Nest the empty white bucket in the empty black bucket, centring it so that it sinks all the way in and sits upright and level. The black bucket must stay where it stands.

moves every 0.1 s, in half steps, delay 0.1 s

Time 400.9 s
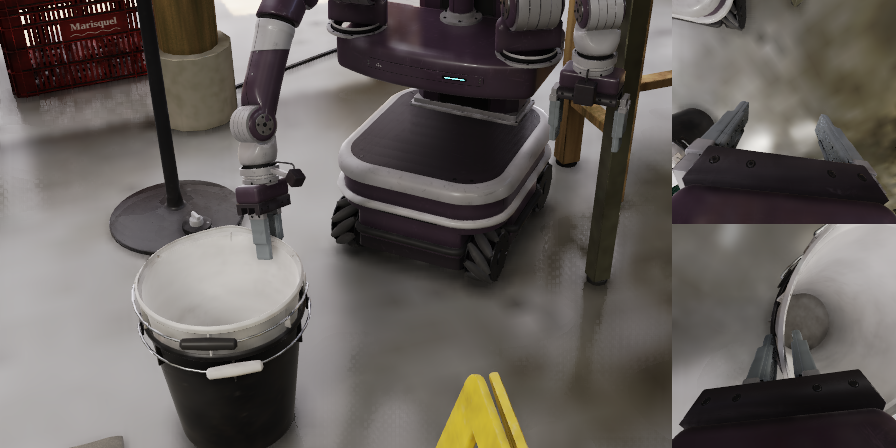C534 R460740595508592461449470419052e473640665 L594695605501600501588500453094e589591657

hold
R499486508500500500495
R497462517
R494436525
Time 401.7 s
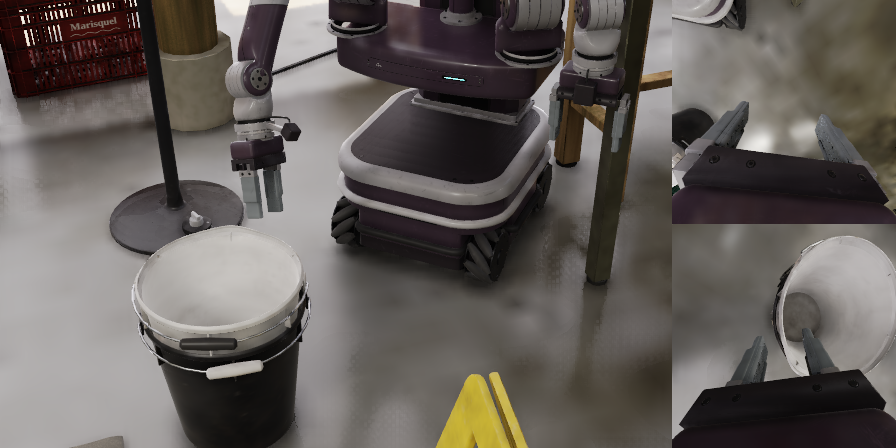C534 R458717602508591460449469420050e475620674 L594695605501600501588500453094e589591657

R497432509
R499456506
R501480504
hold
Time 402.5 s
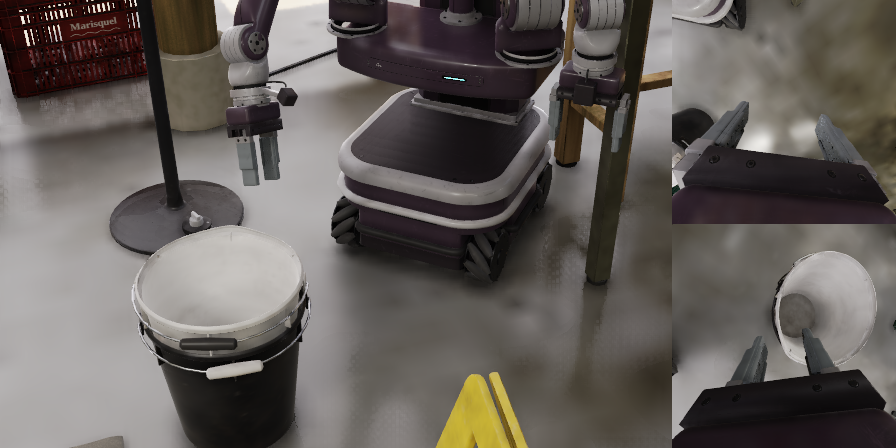C534 R458707604508592461449470419050e476614678 L594695605501600501588500453094e589591657

hold
hold
hold
hold
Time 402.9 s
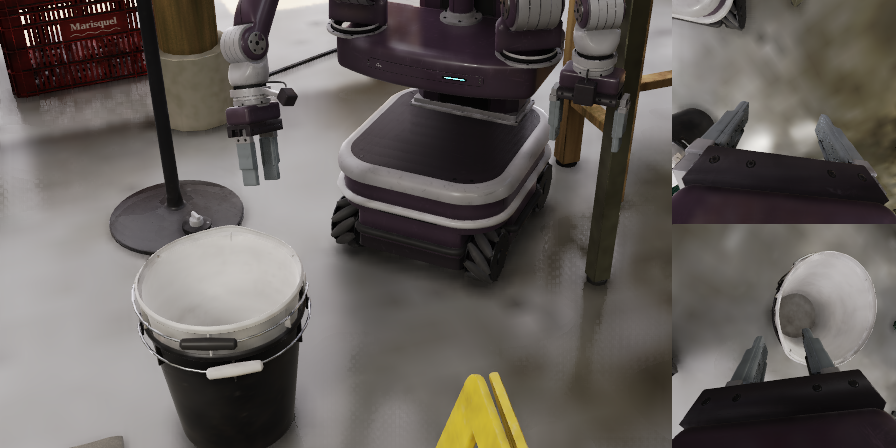C534 R458707604508592461449470419050e476614678 L594695605501600501588500453094e589591657

done
